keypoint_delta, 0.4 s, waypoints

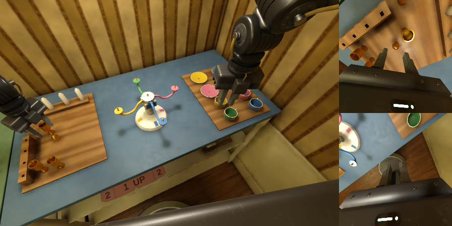R 175 369 319, 0 100 0, 100 0 2, 22. L -481 521 309, 0 100 1, 33 -1 95, 44. Base. Camera 1379, 0 80 60, 100 0 0

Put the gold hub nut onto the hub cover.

R500500500 L501572502501501500501501500 B500500500
